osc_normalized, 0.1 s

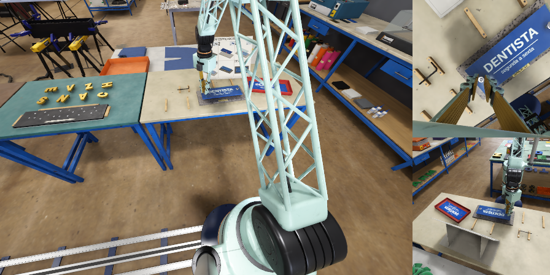R 900 82 953, 0 0 -100, -71 -71 0, 19. Base. Camera 52 199 1565, 57 -9 -81, -15 -99 0

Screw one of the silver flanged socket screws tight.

[0.000, 0.000, 0.000, 0.000, 0.000, -0.247, 1.00, 0.000, 0.000, 0.000]
